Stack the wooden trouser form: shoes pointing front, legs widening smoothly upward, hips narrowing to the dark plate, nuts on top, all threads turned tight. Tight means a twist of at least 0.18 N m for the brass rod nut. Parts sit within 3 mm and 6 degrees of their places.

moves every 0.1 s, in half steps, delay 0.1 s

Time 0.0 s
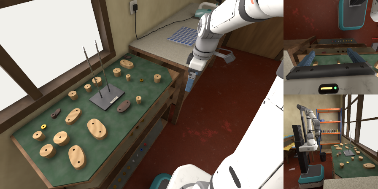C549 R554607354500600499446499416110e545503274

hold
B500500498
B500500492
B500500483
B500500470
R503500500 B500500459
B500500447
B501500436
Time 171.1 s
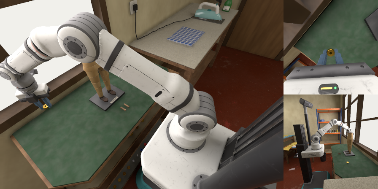C549 R382635347500600500595500530025e466540329

R564410546499490499500
R564410546500490500500
R564412546500492500500
R565410545501490499500
R564412546501490499500
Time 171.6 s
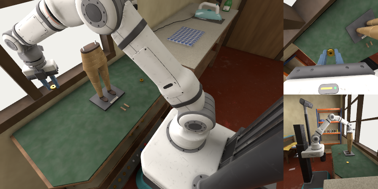C549 R398613358500600500593500537025e482524332

R565412547501490499500
R565412547500490500500
R568414547500488500500
R570416549499488499500
R571418550500486497500
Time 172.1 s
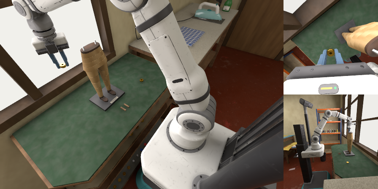C549 R414591370500600500589500546025e497513333

R571424553501484499500
R571436550500482500500
R561462543500486500500
R545488534500488500500
R523504519
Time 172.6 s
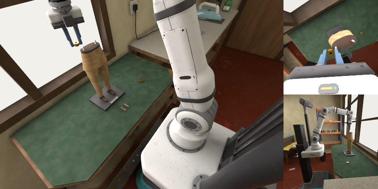C549 R431574382500600499582500557025e510508333

R509502505
hold
hold
hold
R500510500
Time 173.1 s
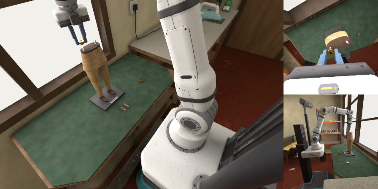C549 R434575384500600500580500559025e512507333

R499520499
R499530499
R500530500500508500500
R500520500500548500500
R500508500500594500500
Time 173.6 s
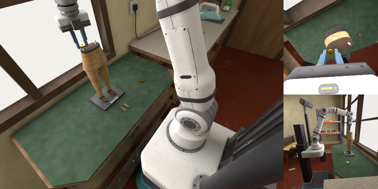C549 R434580384500600500581500558025e511507334

R500502500500620500500
R500502500500626500500
R500502500500626500500
R500502500500626500500
R500502500500626500500
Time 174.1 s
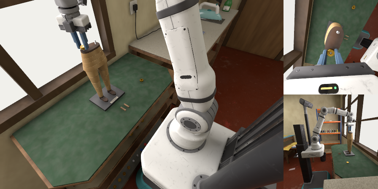C549 R434581384501600500595499468025e511507334

R500502500500628500500
R500502500500628500500
R499502501499626501500
R499502501499626501500
R499502501500628500500
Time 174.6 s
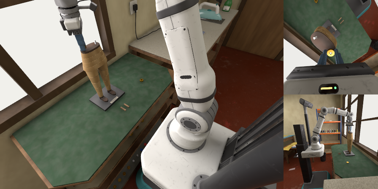C549 R434581384501600500516500401025e511507334

R499502501500628500500
R499502501500626500500
R499502501500626500500
R499502501499626501500
R499502501499628501500
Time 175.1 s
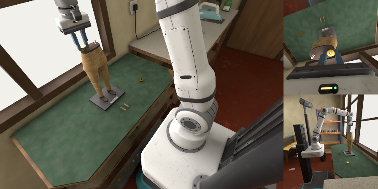C549 R434581384501600500420501440025e511507334

R499502501500628500500
R499502501500628500500
R499502501500626500500
R499502501500626500500
R499502501500626500500
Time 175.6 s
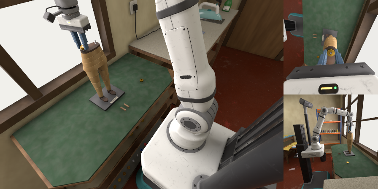C549 R434581384501600500410501544025e511508334

R500502500500628500500
R500502500500628500500
R500502500500626500500
R500502500500618500500
R500502500500578500500
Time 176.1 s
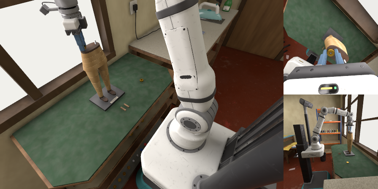C549 R434581384501600500498500600025e511507334

R500502500500534500500
hold
hold
R500502500500498500510
R500502500500498500508
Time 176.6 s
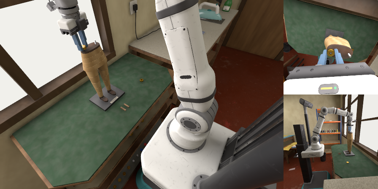C549 R434581384501600500532500595025e511507334

hold
hold
R500498500500492500500
R500498500500452500500
R500500500500406500500
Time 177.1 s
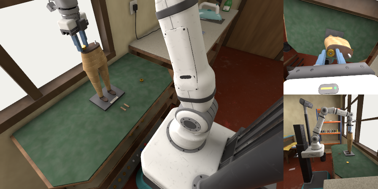C549 R434581384501600500530500595033e511508334

R500500500500378500500
R500500500500372500500
R500500500500370500500
R501500499500370500500
R501498499500370500500
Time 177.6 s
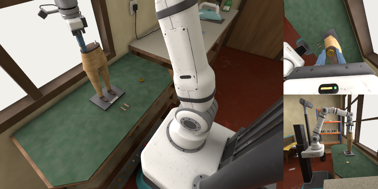C549 R434581384501600500439501580033e511508334

R501498501500372500500
R501500501500372500500
R500500500500372500500
R500500500500370500500
R500500500500370500500
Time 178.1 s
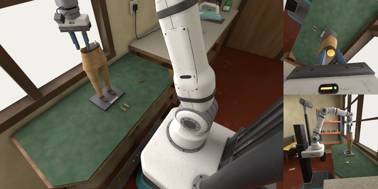C549 R434581384501600500402500481033e511507334

R500500500500372500500
R500500500500372500500
R500498500501372499500
R500500500501370499500
R500500500500370500500
